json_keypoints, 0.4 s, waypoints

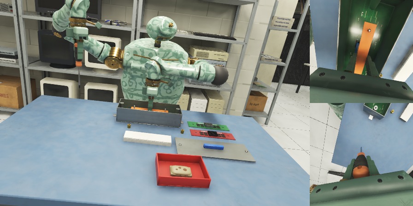R 430 -343 275, 1 0 -100, 80 60 1, 31. L 422 -7 56, 0 0 -100, 100 0 0, 27. Base. Camera 1376 -26 463, -93 4 -36, 0 99 12
{"right": {"points": [428.5, -343.4, 394.8, 409.1, -358.6, 274.5, 450.4, -327.8, 275.0]}, "left": {"points": [422.2, -6.8, 175.7, 445.5, -6.7, 55.7, 398.4, -6.7, 55.8]}, "base": [0.0, 0.0, 0.000]}

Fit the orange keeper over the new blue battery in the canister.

{"right": {"points": [428.5, -343.5, 395.0, 421.7, -349.3, 274.9, 437.8, -337.2, 275.1]}, "left": {"points": [422.0, -7.3, 167.1, 442.5, -7.3, 47.1, 401.3, -7.3, 47.1]}, "base": [-0.1, -0.1, 0.000]}
